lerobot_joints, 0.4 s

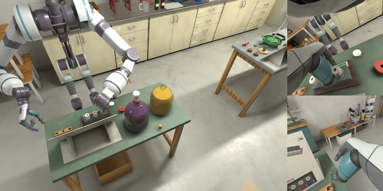R joints -9 47 -2 127 11 -51 96, 543 -345 164, 46 47 -75, 72 -70 0, 24, tips 21 27 153, 22 89 155, 8 54 93. L joints 65 30 -72 87 92 -103 -114, 541 86 103, -1 0 -100, 99 17 -1, 18, tips 22 -31 153, 23 -83 155, 9 -56 79. Torso joints 549. Base. Camera 1442 -16 1185, -60 31 -74, 45 89 1
{"right_j1.pos": -8.7, "right_j2.pos": 46.8, "right_j3.pos": -1.7, "right_j4.pos": 126.7, "right_j5.pos": 11.3, "right_j6.pos": -50.6, "right_j7.pos": 95.6, "right_grip.pos": 20, "right_thumb_x.pos": 21.0, "right_thumb_y.pos": 27.4, "right_thumb_z.pos": 153.2, "right_index_x.pos": 22.2, "right_index_y.pos": 89.4, "right_index_z.pos": 154.8, "right_middle_x.pos": 8.3, "right_middle_y.pos": 54.1, "right_middle_z.pos": 92.5, "left_j1.pos": 64.6, "left_j2.pos": 29.7, "left_j3.pos": -72.3, "left_j4.pos": 87.1, "left_j5.pos": 92.5, "left_j6.pos": -102.8, "left_j7.pos": -113.9, "left_grip.pos": 15, "left_thumb_x.pos": 21.5, "left_thumb_y.pos": -31.1, "left_thumb_z.pos": 153.4, "left_index_x.pos": 23.0, "left_index_y.pos": -83.0, "left_index_z.pos": 155.3, "left_middle_x.pos": 8.9, "left_middle_y.pos": -56.1, "left_middle_z.pos": 78.9, "t1.pos": 549.4, "forward.pos": 0.0, "left.pos": 0.0, "turn_left.pos": 0.0}

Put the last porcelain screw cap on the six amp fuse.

{"right_j1.pos": -8.8, "right_j2.pos": 46.8, "right_j3.pos": -1.7, "right_j4.pos": 126.8, "right_j5.pos": 11.2, "right_j6.pos": -50.7, "right_j7.pos": 95.6, "right_grip.pos": 20, "right_thumb_x.pos": 20.7, "right_thumb_y.pos": 26.8, "right_thumb_z.pos": 153.1, "right_index_x.pos": 22.0, "right_index_y.pos": 89.1, "right_index_z.pos": 154.8, "right_middle_x.pos": 8.3, "right_middle_y.pos": 54.2, "right_middle_z.pos": 92.8, "left_j1.pos": 61.4, "left_j2.pos": 33.3, "left_j3.pos": -68.3, "left_j4.pos": 89.9, "left_j5.pos": 93.9, "left_j6.pos": -93.9, "left_j7.pos": -99.5, "left_grip.pos": 22, "left_thumb_x.pos": 21.5, "left_thumb_y.pos": -25.7, "left_thumb_z.pos": 153.4, "left_index_x.pos": 22.0, "left_index_y.pos": -89.2, "left_index_z.pos": 154.7, "left_middle_x.pos": 8.9, "left_middle_y.pos": -56.1, "left_middle_z.pos": 85.9, "t1.pos": 549.4, "forward.pos": -0.1, "left.pos": 0.1, "turn_left.pos": 0.0}
